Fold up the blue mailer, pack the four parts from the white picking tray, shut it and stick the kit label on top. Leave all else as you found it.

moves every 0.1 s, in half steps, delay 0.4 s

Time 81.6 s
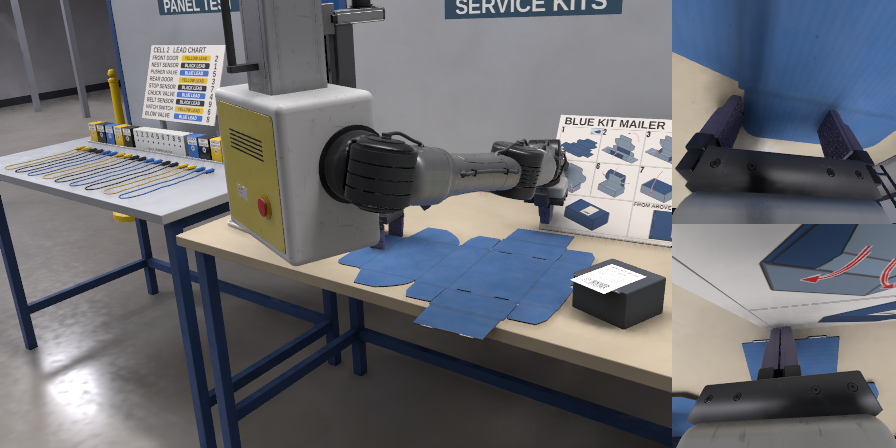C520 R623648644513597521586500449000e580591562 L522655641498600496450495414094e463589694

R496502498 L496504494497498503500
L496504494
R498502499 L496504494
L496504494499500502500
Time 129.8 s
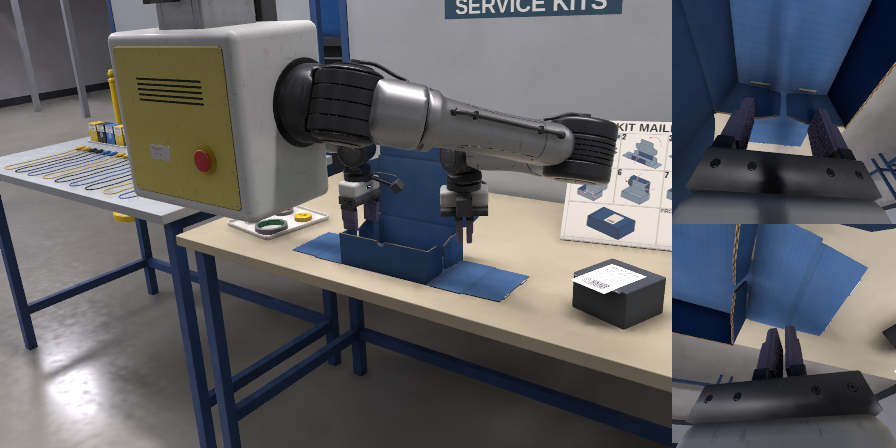C520 R562631574501600500597499477007e591568502 L507637626500600500435500424067e434561650

R547570469500516500500
R529566476
R517546486
R508522493
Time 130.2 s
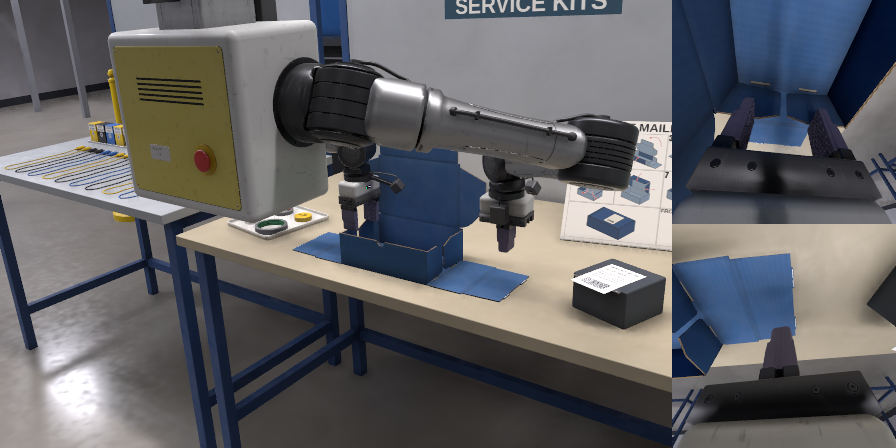C520 R581635565501600499580498440000e593566489 L507637626500600500435500424067e434561650

hold
R501500498
hold
R500504500
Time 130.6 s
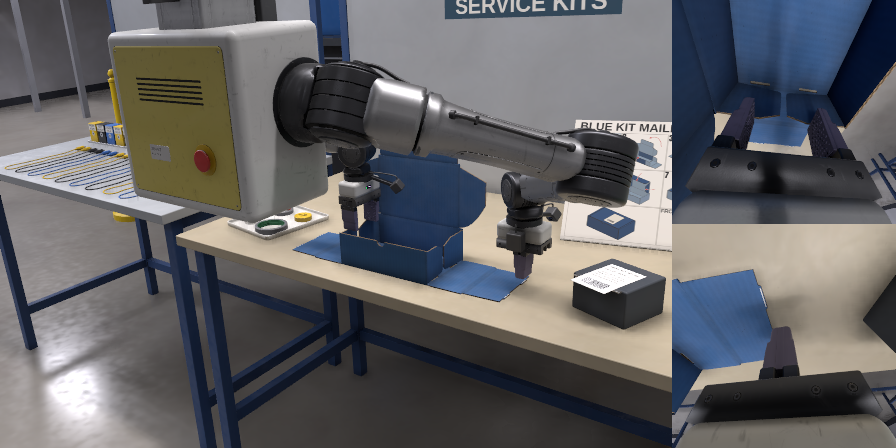C520 R587647561501600499577499436000e592571485 L507637626500600500435500424067e434561650

R499520502
R499536502
R497536501
R496528500
R497518503
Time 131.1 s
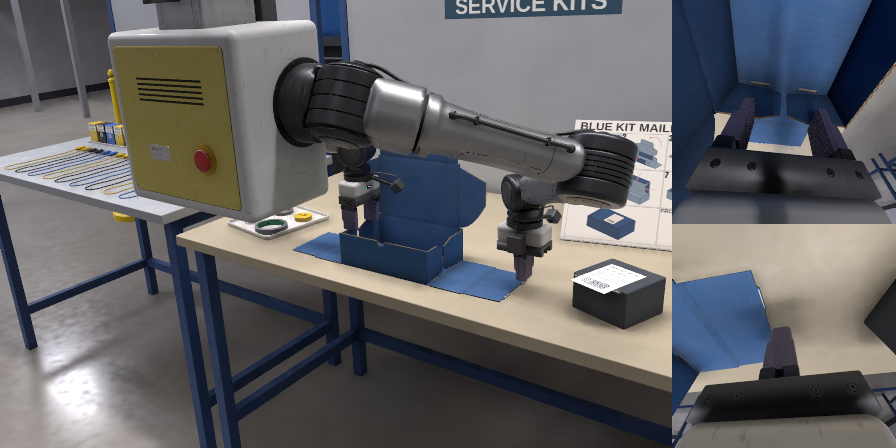C520 R587648561501600499577498437000e591571485 L507637626500600500435500424067e434561650

R494510504
R490504507
R486504511
R487496509e502494510
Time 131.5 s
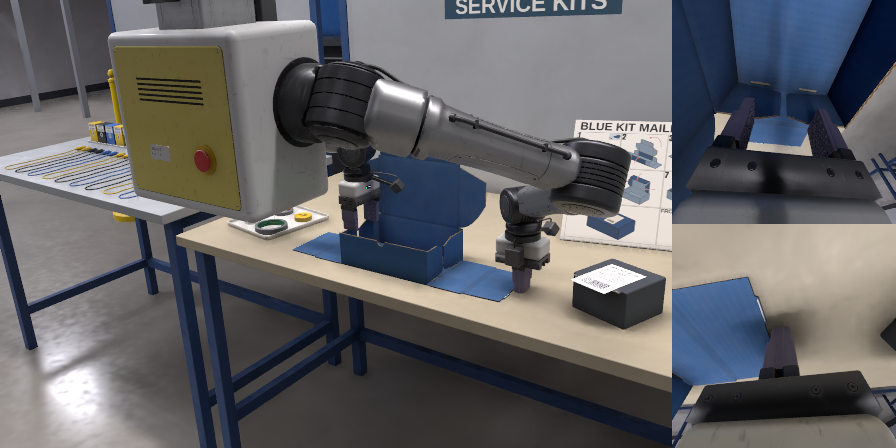C520 R586655561501600499577498437000e590575487 L507637626500600500435500424067e434561650

R490484507503498503500
R490470508
R484462510
R479460517
